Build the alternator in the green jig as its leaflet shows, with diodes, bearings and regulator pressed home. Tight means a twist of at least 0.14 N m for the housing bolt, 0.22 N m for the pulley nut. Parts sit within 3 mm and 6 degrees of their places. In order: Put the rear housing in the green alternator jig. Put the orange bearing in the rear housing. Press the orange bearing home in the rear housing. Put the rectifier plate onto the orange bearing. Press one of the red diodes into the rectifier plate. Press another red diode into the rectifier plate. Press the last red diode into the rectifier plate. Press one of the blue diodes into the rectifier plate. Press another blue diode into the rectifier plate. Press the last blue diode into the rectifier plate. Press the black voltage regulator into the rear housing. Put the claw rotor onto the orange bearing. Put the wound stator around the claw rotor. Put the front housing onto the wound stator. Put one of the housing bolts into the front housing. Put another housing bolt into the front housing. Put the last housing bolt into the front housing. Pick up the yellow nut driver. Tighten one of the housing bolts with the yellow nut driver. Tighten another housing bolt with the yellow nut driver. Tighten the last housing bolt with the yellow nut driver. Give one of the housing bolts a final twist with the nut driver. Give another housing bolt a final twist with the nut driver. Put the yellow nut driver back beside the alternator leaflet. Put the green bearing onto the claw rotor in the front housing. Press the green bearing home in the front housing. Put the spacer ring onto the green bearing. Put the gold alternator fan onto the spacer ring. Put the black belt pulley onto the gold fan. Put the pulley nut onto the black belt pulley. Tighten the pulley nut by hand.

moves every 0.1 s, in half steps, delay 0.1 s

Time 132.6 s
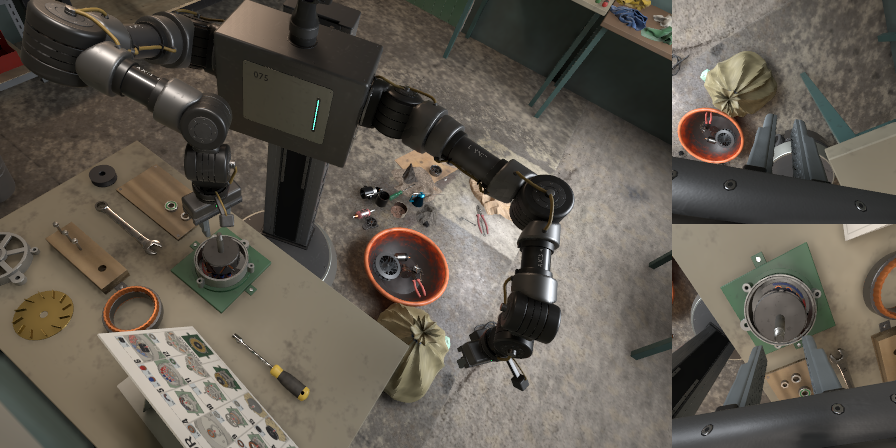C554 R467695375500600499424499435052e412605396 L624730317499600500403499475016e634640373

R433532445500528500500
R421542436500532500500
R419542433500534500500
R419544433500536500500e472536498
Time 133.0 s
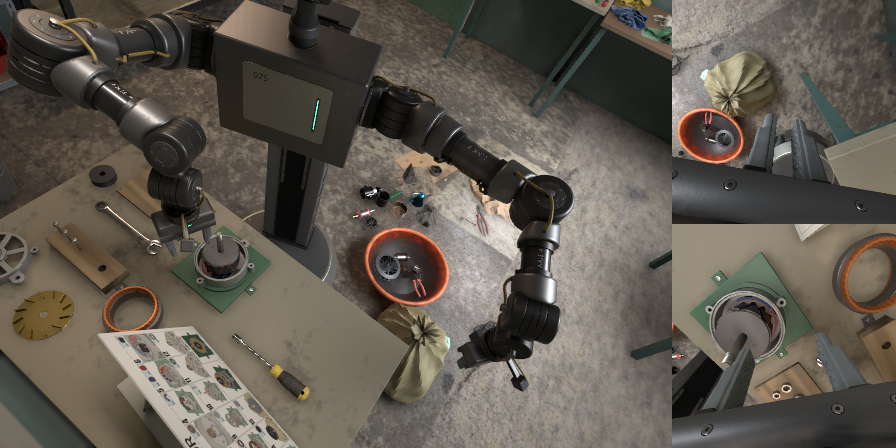C554 R452703362500600500412500453064e405613396 L624730316499600500403499475016e634640373

R419544433500536500500
R419544433498536501500
R420544435498534501500
R426540440498532501500
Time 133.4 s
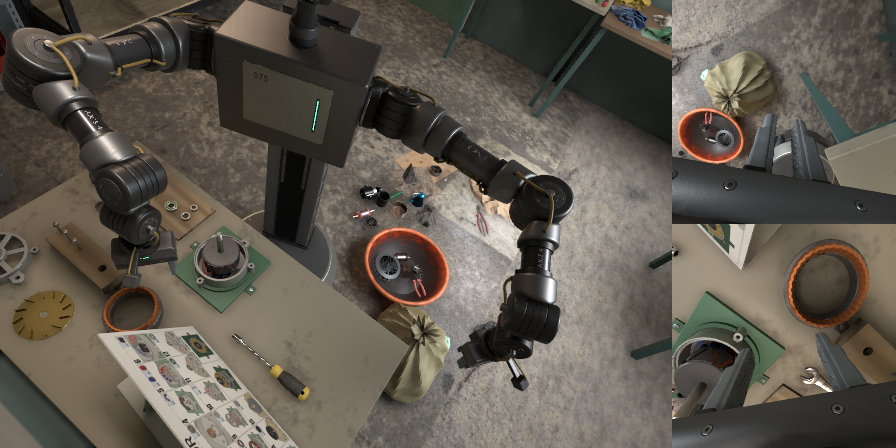C554 R433713347500600501402500480064e401621395 L624730316499600500403499475016e634640373

R438532449497528500500
R457524462497520500500
R472514476498512501500
R489506488
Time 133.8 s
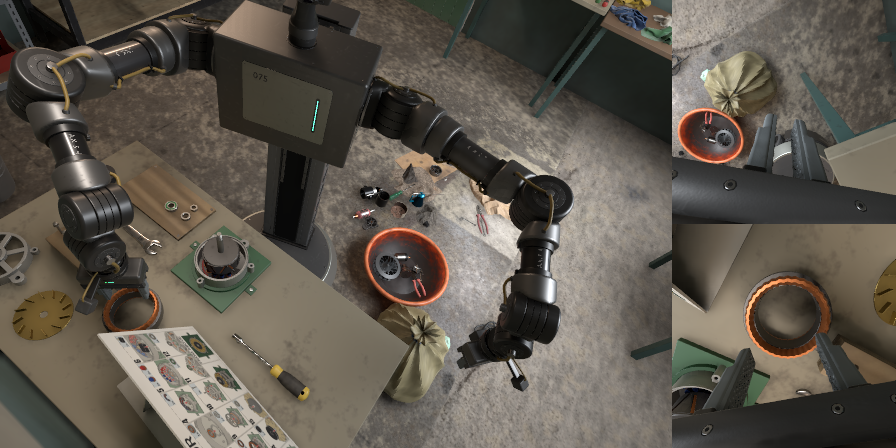C554 R424718340500600500400500493064e401627393 L624730316499600500403499475016e634640373

hold
hold
hold
hold
hold
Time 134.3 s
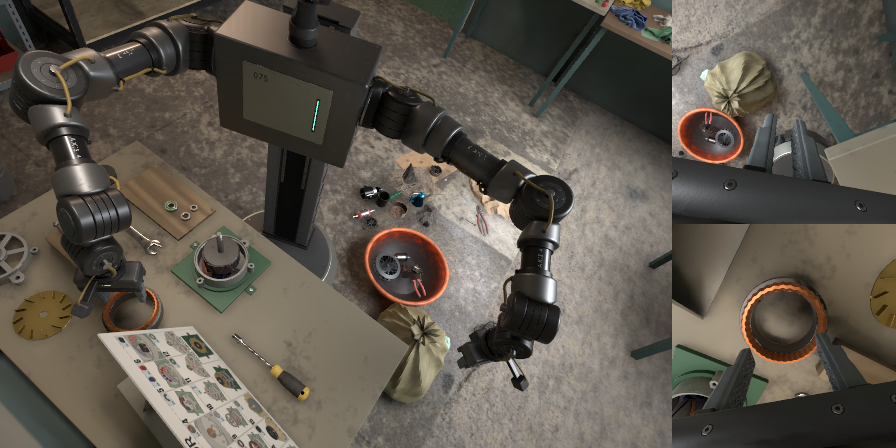C554 R425718340500600500400500493064e401627393 L624730316499600500403499475016e634640373

hold
R499500498
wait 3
R500508500
R500518500500502500500
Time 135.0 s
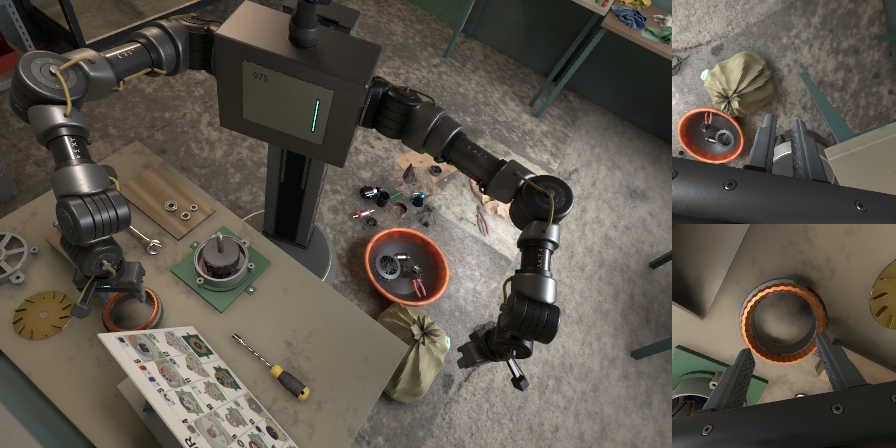C554 R425718339500600500400500493064e402627393 L624730316499600500403499475016e634640373

R500534500
R500544500
R500546500
R500538500
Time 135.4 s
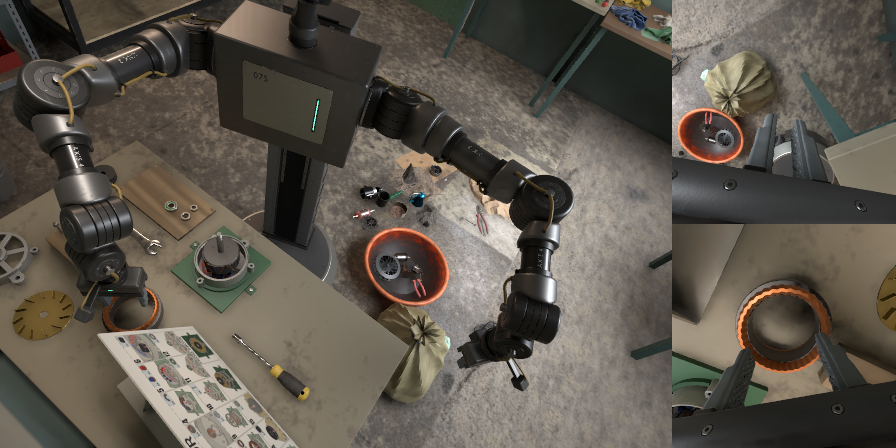C554 R425725339500600500400500494064e402633392 L624730316499600500403499475016e634640373

R501532502
R501526502
R500520500
R499514498500500500519
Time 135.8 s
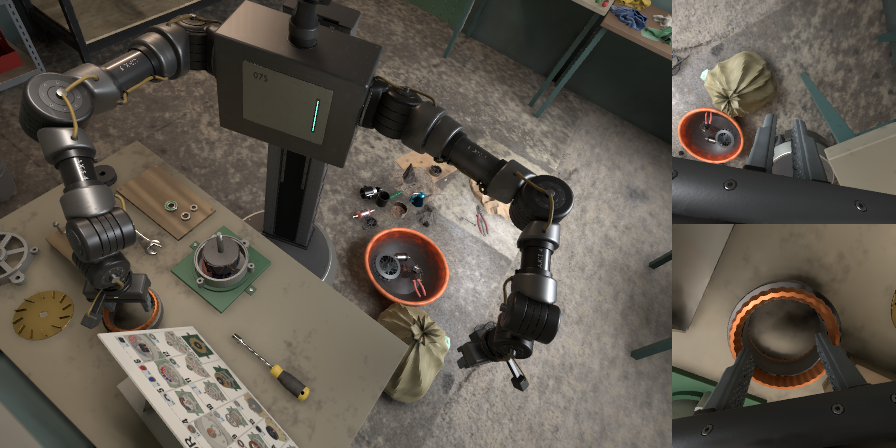C554 R425731339500600500400500494064e402637391 L624730316499600500403499475016e634640373

R500508500
R501504502
hold
hold
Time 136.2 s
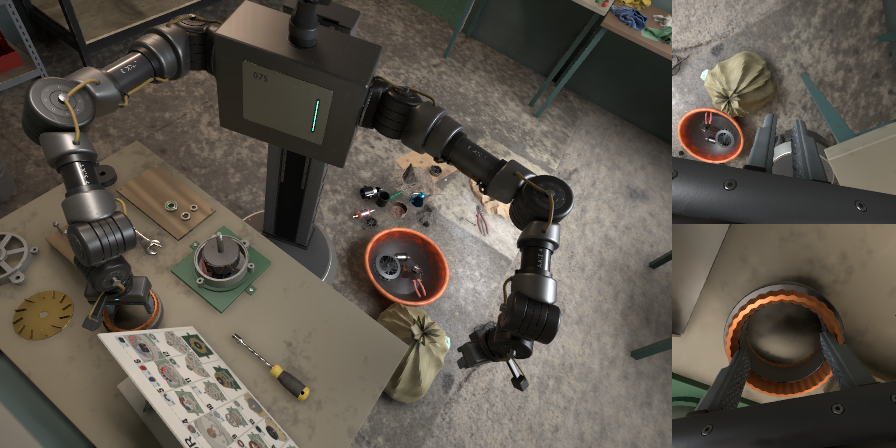C554 R425733339500600500400500494074e402637391 L624730316499600500403499475016e634640373

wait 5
R501488502
R501474502
R500442500
R500414500
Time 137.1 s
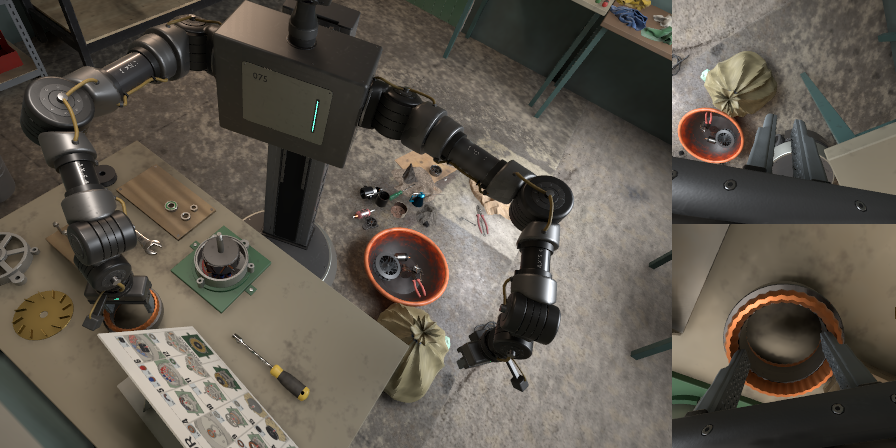C554 R425731339500600500400500494074e402635391 L624730316500600500403500475016e634640373

R501398502e501430514
R505400504e502432516
R513416511e502442516
R525432521
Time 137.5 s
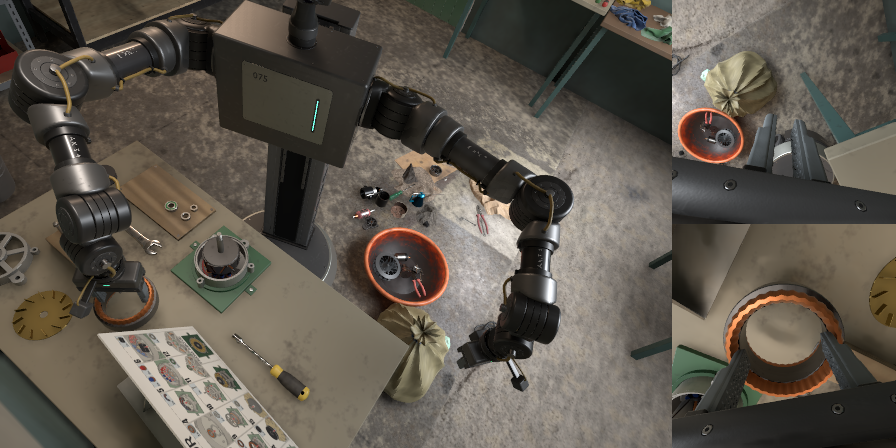C554 R425712340500600500400500494074e402622394 L624730316499600500403499475016e634640373

R543442538
R561440549e505440521
R572438561e511436522
R580436565
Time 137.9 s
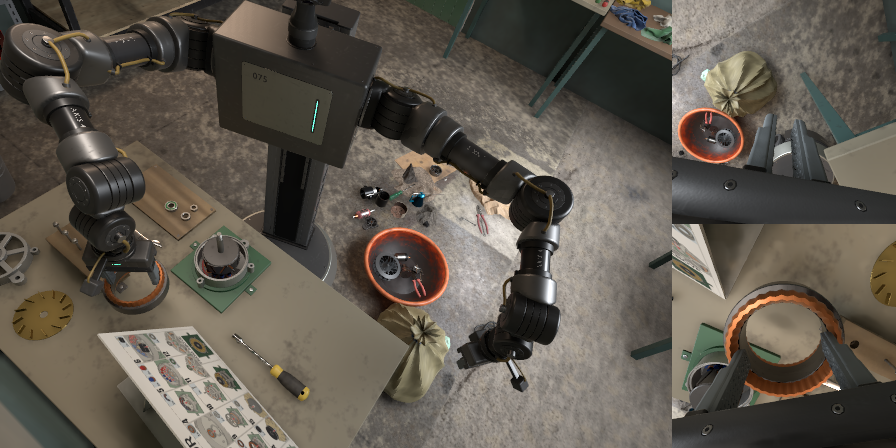C554 R435701347500600500400500494074e403611398 L624730316500600500403500475016e634640373

R580436565e520442520
R580436565e529434523
R578436566e531440522
R580436568e531448519
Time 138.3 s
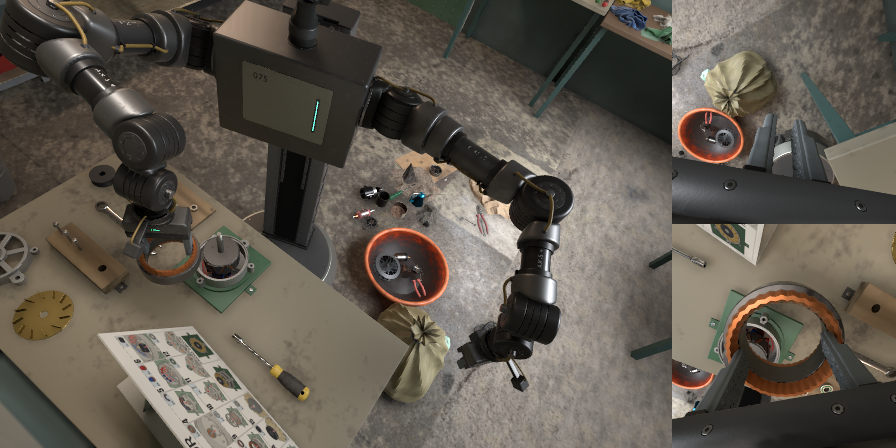C554 R451689361499600500400499494074e408600402 L624730316499600500403499475016e634640373

R576438563
R570446558
R556466546
R538494532
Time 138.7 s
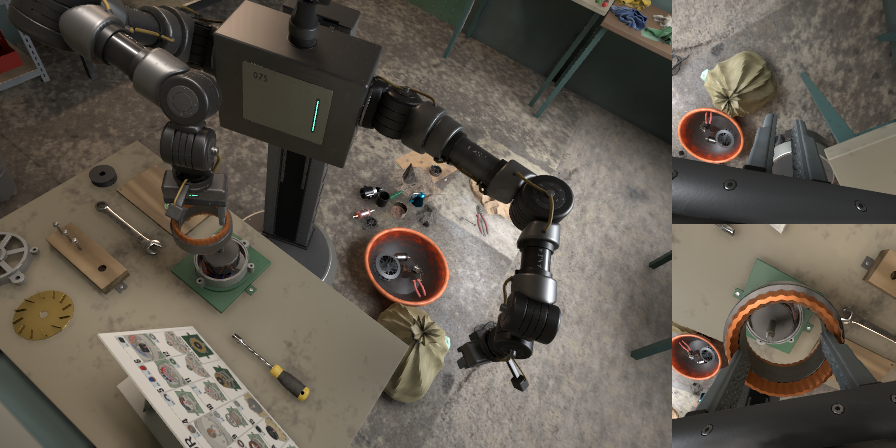C554 R466679373499600500400499494074e414593404 L624730316499600500403499475016e634640373

R520532517
R508566507
R501588502
R500592500e504556465
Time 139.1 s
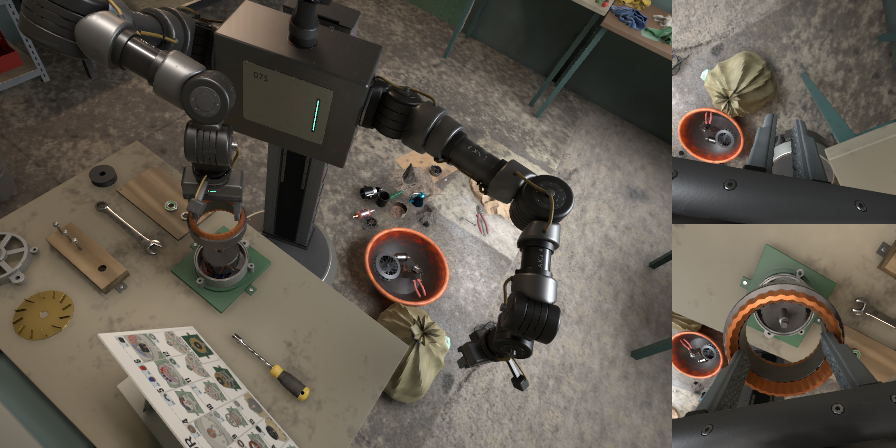C554 R470689376500600500400499494074e415601398 L624730316499600500403499475016e634640373

R501576502
R502556503
R500534503
R500520503
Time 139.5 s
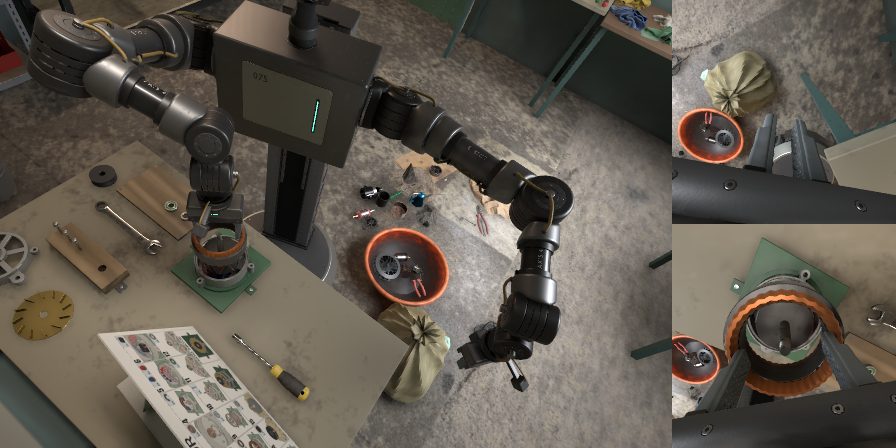C554 R470705376500600500400500494074e416610393 L624730316499600500403499475016e634640373

R500508503
R501500502
R501496502
hold
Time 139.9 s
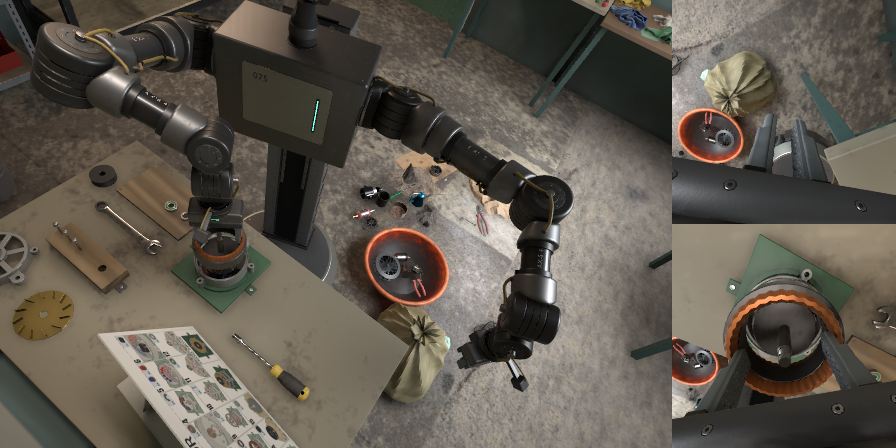C554 R470708376500600500400500494074e417612392 L624730316499600500403499475016e634640373

hold
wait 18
R498498501
R498502501
R500504503502500499500
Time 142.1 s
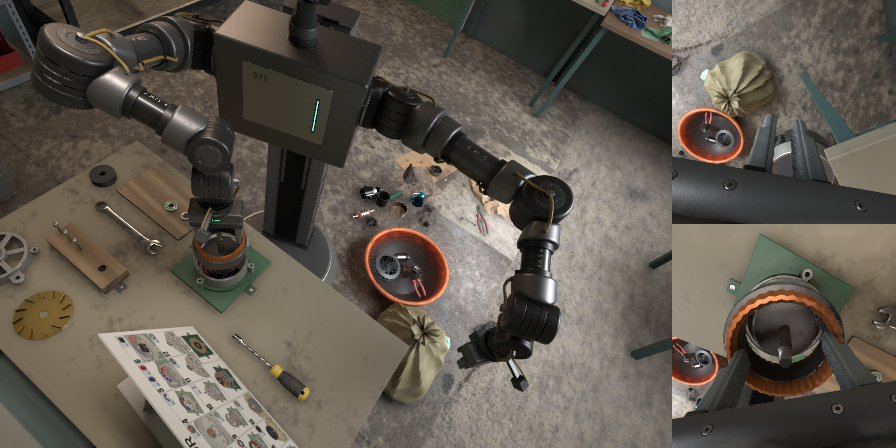C554 R469708376500600500400500494074e416612392 L624730316499600500403499475016e634640373

R501506502
R501514502
R500522500
R498528501
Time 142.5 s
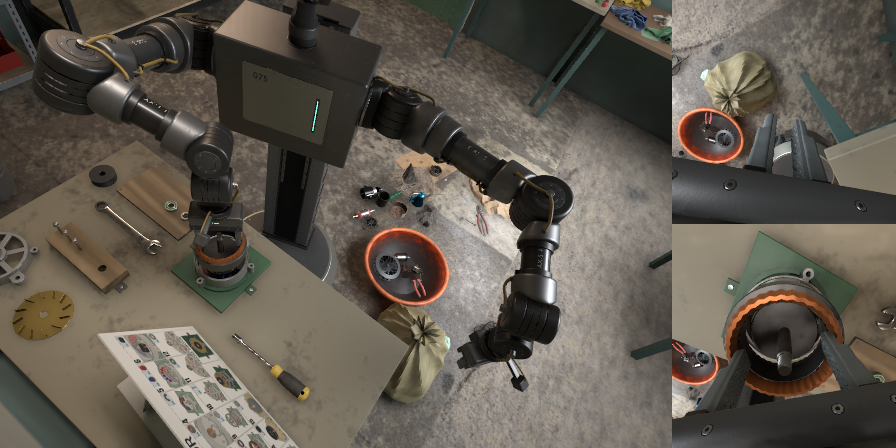C554 R470712376500600501400500494074e416616391 L624730316499600500403499475016e634640373

R498530501
R501526502
R500518503
R500510503
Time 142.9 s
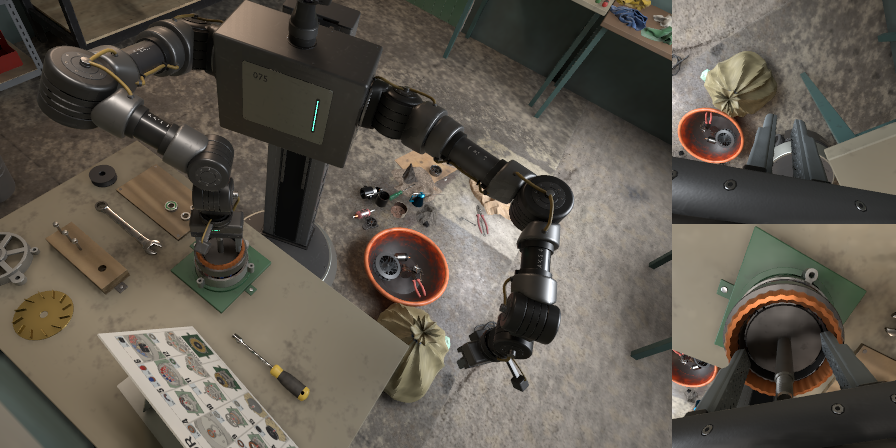C554 R470719376500600501400500494074e417621389 L624730316499600500403499475016e634640373

R500508503
R501506502
R500508500
R500506500
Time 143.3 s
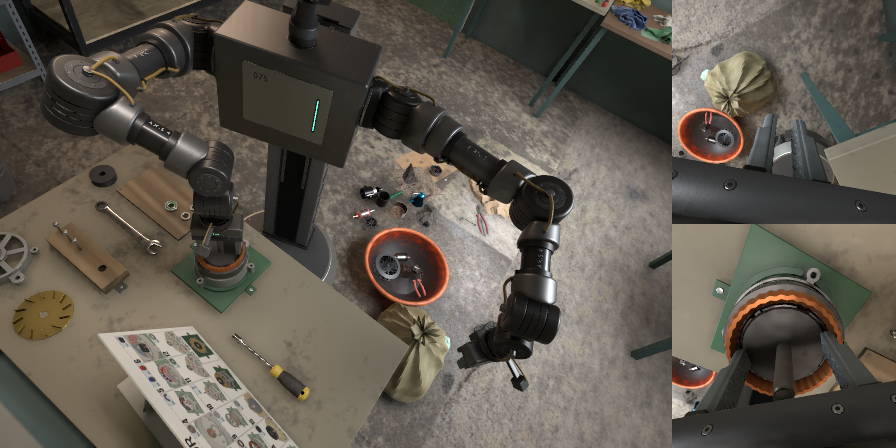C554 R469722376500600501400500494074e417623388 L624730316499600500403499475016e634640373

R500506500
hold
hold
hold
hold
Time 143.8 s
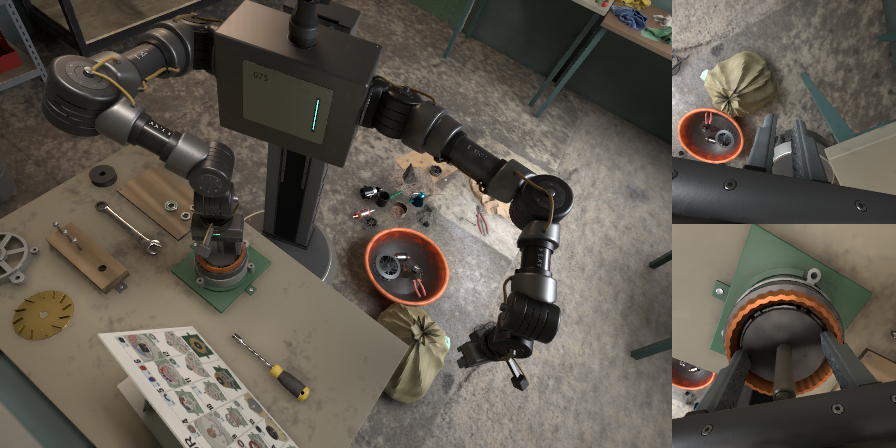C554 R469722376500600500400500494074e417623388 L624730317499600500403499475016e634640373

hold
R500506500500500500490
hold
hold
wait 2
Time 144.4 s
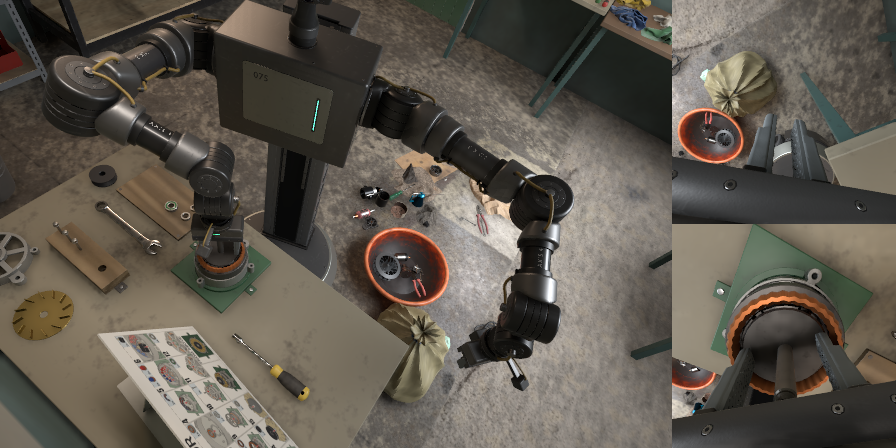C554 R470722376500600500400500494064e417623388 L624730317499600500403499475016e634640373

R498498501
R498488501
R498462501e501464512
R500434503
R500410503
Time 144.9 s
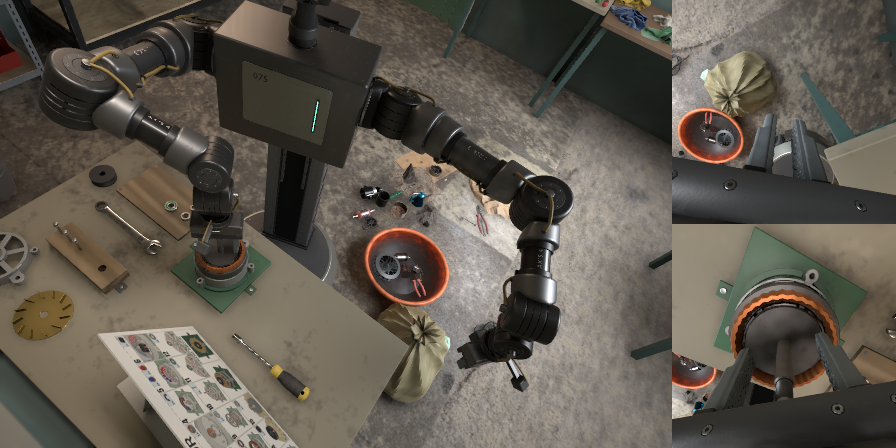C554 R469715376500600500400500493064e417617390 L624730316499600500403499475016e634640373

R500398503
R497402500
R494418499503500500496
R479448498503506500500
